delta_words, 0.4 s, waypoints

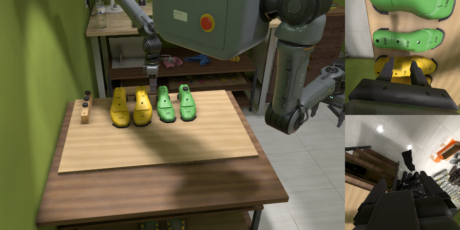R 602 729 1070, 0 100 0, 73 0 -68, 94. L -98 762 1399, 0 100 0, -1 0 -100, 44. Base. Camera 892, 0 55 83, 100 1 0

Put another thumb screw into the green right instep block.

R down 1 tipaway 0 L left 115 down 8 near 23 ccw 39 B500500500
